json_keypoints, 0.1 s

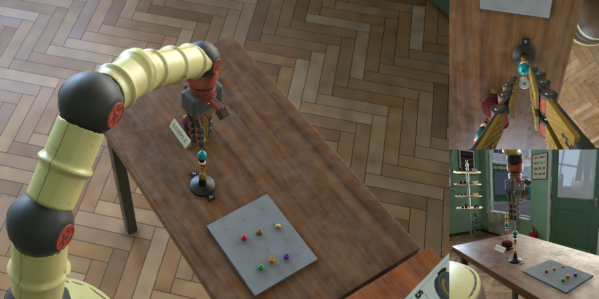R 642 57 239, -1 0 -100, -97 23 1, 16. Camera -192 -575 1602, 49 33 -81, 58 -82 2
{"arm": {"points": [642.9, 57.2, 358.7, 659.6, 53.4, 238.6, 624.4, 61.6, 238.9]}}

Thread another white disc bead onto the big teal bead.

{"arm": {"points": [642.0, 57.4, 343.5, 651.0, 55.4, 223.5, 631.5, 59.9, 223.6]}}
